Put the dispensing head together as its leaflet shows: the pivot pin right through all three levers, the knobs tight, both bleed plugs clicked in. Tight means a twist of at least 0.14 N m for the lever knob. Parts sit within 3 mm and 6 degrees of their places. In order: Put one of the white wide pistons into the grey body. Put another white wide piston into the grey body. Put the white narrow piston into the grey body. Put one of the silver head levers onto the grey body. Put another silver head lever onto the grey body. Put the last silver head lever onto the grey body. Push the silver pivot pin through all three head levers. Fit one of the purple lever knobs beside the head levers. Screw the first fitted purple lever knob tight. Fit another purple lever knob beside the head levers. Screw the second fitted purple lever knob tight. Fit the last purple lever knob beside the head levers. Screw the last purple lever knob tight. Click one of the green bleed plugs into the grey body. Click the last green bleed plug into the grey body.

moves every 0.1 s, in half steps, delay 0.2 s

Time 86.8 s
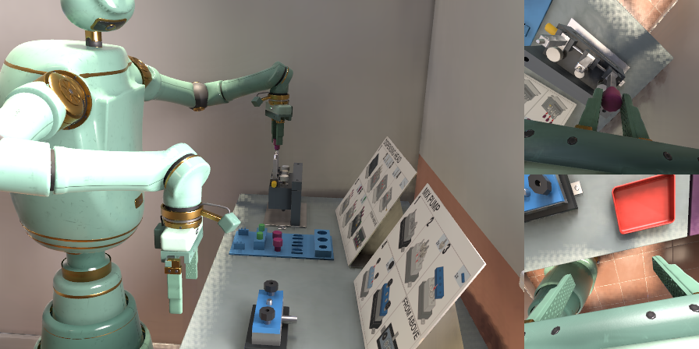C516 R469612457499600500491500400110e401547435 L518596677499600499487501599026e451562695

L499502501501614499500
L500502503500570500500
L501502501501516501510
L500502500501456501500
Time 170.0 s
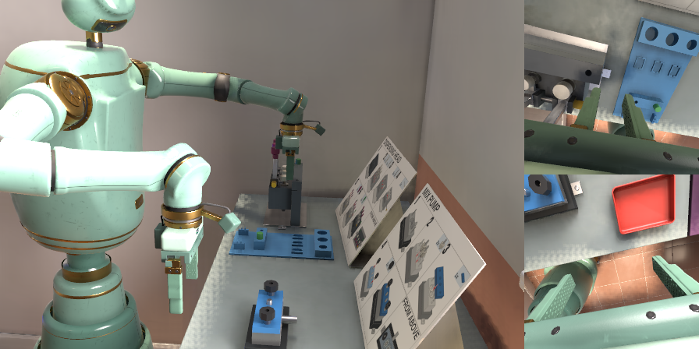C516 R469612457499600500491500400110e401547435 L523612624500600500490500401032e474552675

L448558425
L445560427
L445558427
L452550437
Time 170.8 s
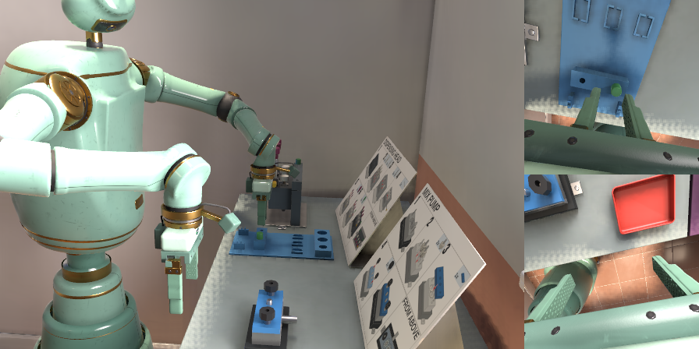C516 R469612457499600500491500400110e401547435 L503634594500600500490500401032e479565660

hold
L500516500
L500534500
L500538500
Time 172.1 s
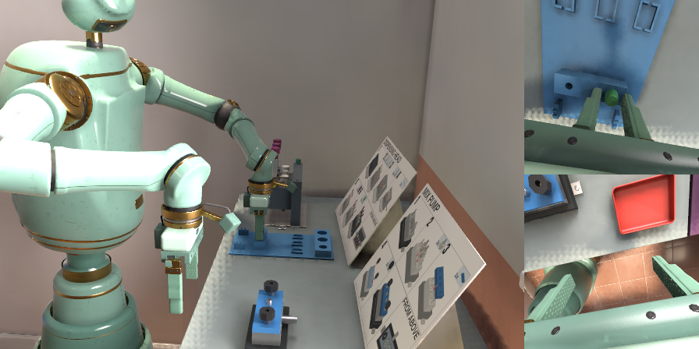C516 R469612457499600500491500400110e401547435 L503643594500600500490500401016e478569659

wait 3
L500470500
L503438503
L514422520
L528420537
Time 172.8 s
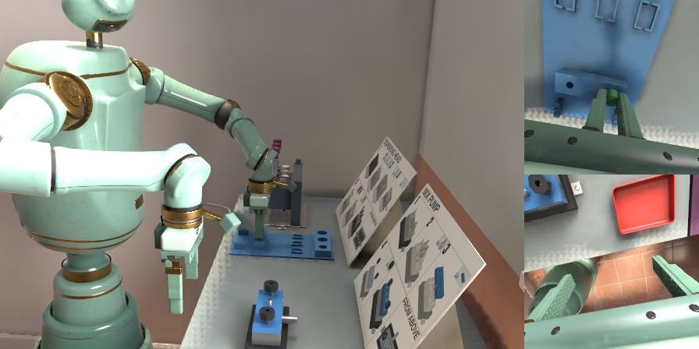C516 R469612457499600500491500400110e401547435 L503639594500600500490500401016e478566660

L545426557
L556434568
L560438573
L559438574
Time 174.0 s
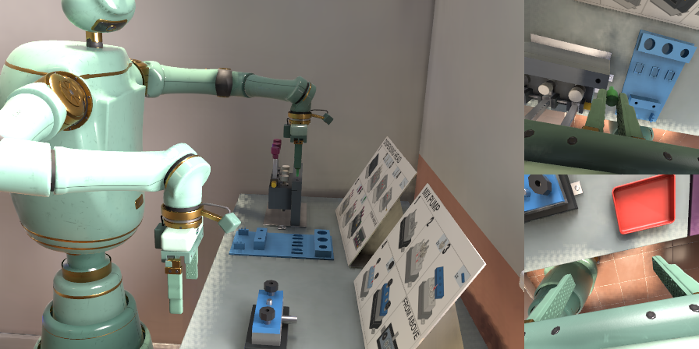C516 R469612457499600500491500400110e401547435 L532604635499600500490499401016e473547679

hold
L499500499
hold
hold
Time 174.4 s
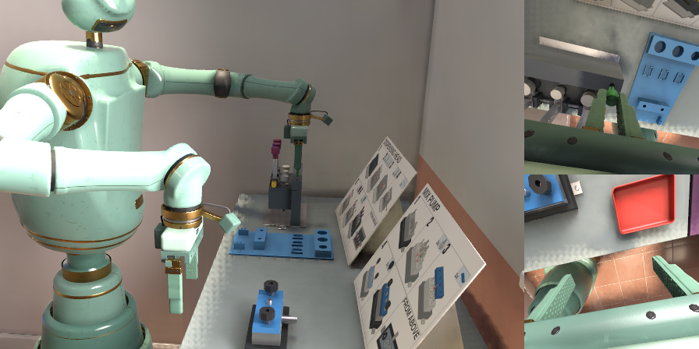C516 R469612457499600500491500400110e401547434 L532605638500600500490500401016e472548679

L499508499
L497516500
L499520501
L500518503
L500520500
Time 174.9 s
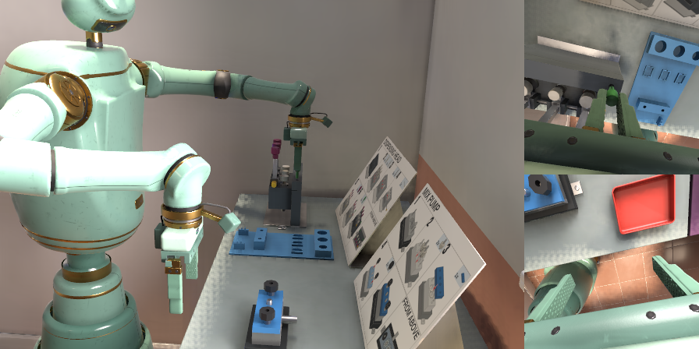C516 R469612457499600500491500400110e401547435 L531607638499600500490500401016e472549679

L499524499
L500522500
L500518500
L500514500
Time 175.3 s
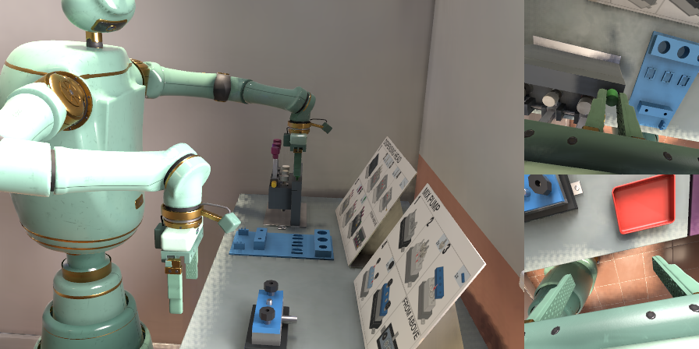C516 R469612457499600500491500400110e401547435 L531612638499600500490500401016e472551679

L499516501
L499516501
hold
hold
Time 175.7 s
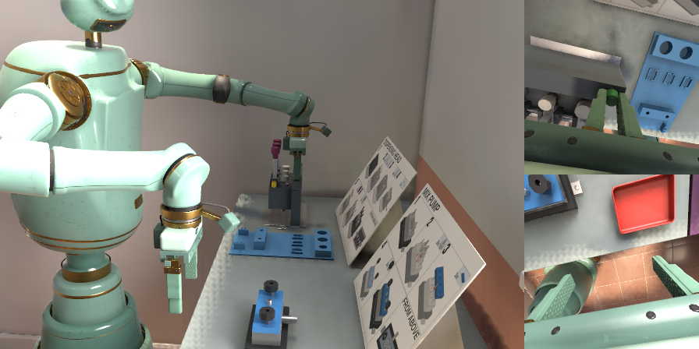C516 R469612457500600500491500400110e401547435 L531613638500600500490500401016e472552679

L500506500
L500496500
L500494500
hold
hold
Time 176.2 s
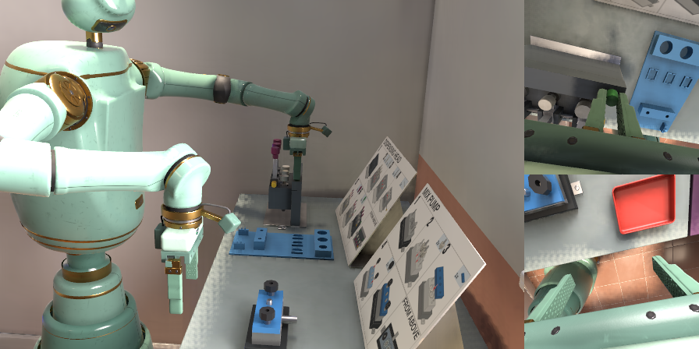C516 R469612457499600500491500400110e401547435 L531613638499600500490500401016e472552679

L499498499
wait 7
L500498500500500500516
hold
hold
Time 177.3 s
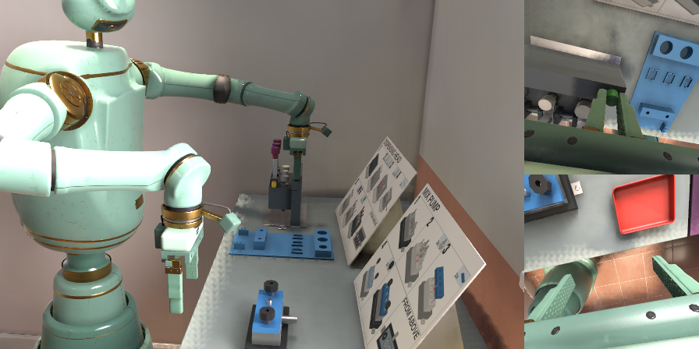C516 R469612457499600500491500400110e401547435 L531613638500600500490500401017e472552679

L499500501
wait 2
L499494499
L499470499
L494444494
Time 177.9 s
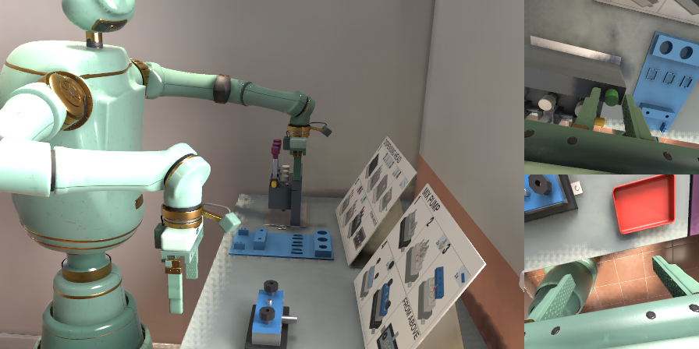C516 R469612457499600500491500400110e401547435 L531613638500600500490500401032e472552679

L473436473
L451440447
L438450432
L434458427
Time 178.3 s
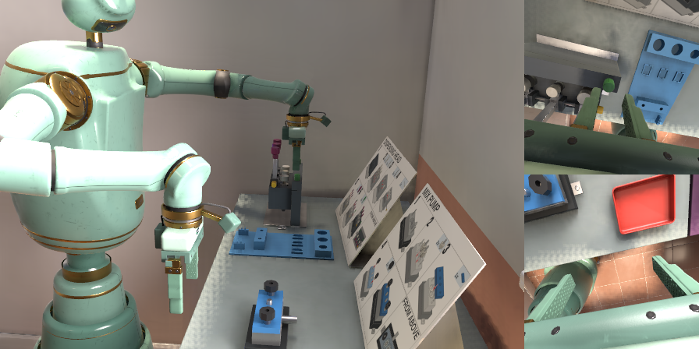C516 R469612457499600500491500400110e401547435 L528602634500600500490500401032e472545680

L433462426
L433462426
L440466436
L452474449
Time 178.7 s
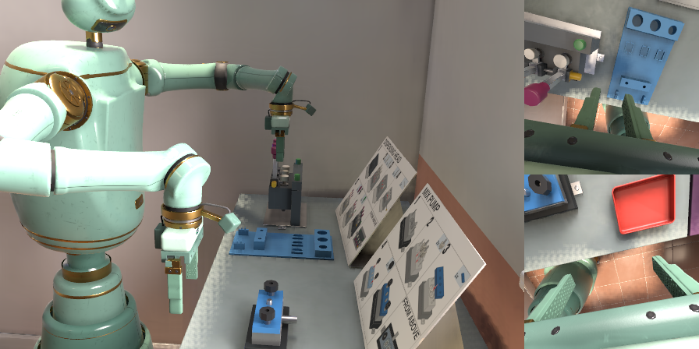C516 R469612457499600500491500400110e401547435 L514593618500600500490501401032e474539678

L472486471
hold
hold
L500500500499500501500
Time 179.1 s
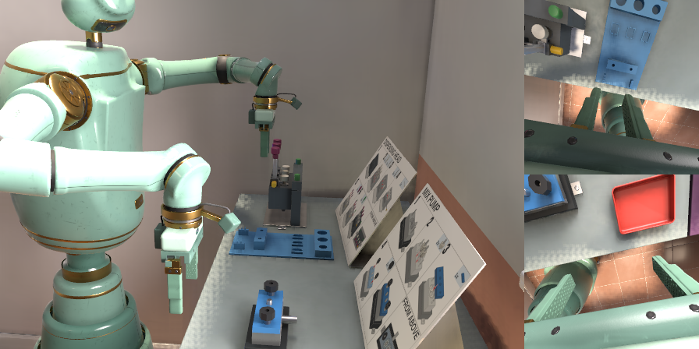C516 R469612457499600500491500400110e401547435 L505588610500600501490501401032e475536675

hold
hold
hold
hold
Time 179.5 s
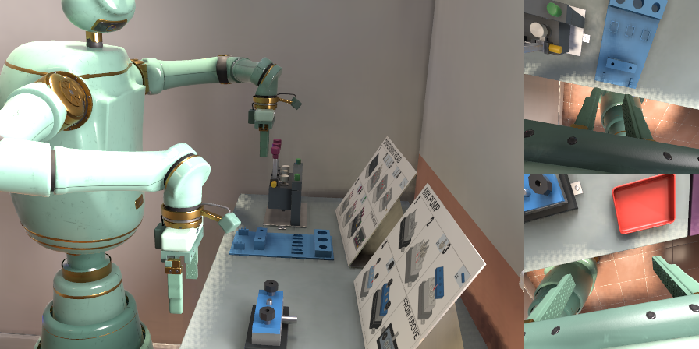C516 R469612457499600500491500400110e401547435 L506588610499600500490500401032e475536675

hold
hold
hold
hold
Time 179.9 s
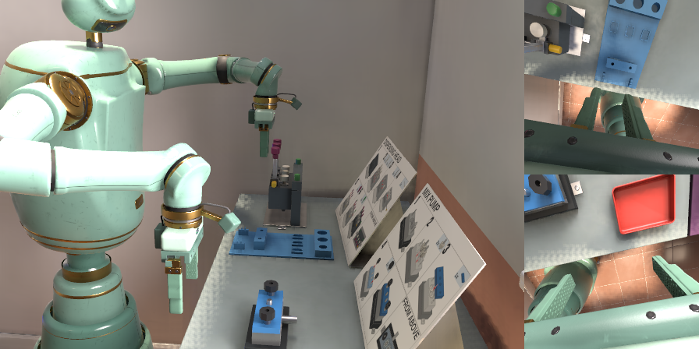C516 R469612457499600500491500400110e401547435 L506588610499600500490500401032e475536675

hold
hold
hold
hold
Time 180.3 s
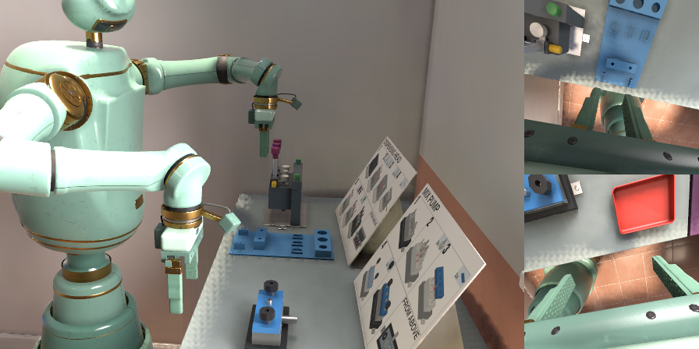C516 R469612457499600500491500400110e401547435 L506588610499600500490500401032e475536675

done
